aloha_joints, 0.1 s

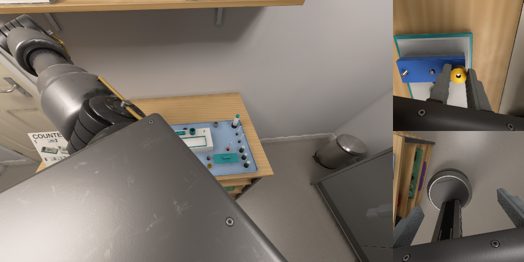R joints 125 33 -105 130 -74 25 -173, 408 -207 392, 0 0 -100, 0 -100 0, 110. L joints 45 104 -123 90 -13 10 -147, 46 724 66, 0 0 -100, -73 -68 0, 23. Torso joints 896. Base. Head 52 54. Camera 96 57 733, 37 46 -81, 78 -62 0
[0.787, 1.820, -2.146, 1.569, -0.229, 0.180, -2.566, 0.21, 2.181, 0.569, -1.839, 2.275, -1.290, 0.433, -3.012, 1.00, 0.896, 0.000, 0.000, 0.000, 0.899, 0.940]

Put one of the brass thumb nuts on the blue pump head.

[0.787, 1.816, -2.152, 1.564, -0.223, 0.182, -2.568, 0.15, 2.181, 0.566, -1.838, 2.275, -1.290, 0.434, -3.010, 1.00, 0.896, 0.000, 0.000, 0.000, 0.898, 0.940]
